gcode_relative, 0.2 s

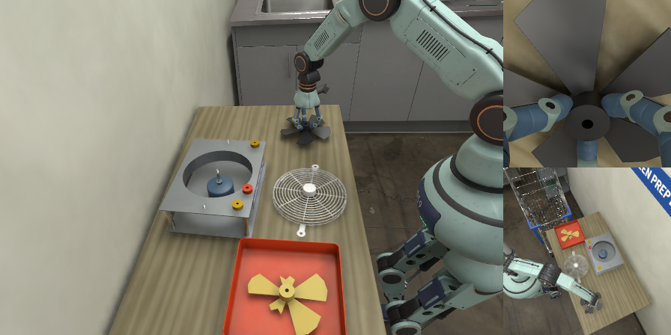R 393 -411 844, 1 0 -100, -16 99 0, 28, tips 0 -22 146, 19 11 146, -19 11 146. Base. Camera 449 660 1563, 11 -75 -65, -99 -9 -7

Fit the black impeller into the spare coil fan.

G91 G1 X-0.5 Y0.4 Z32.2 A0.0 B0.0 C0.0 S13.4
M100 (thumb) 0.0 -0.3 1.0
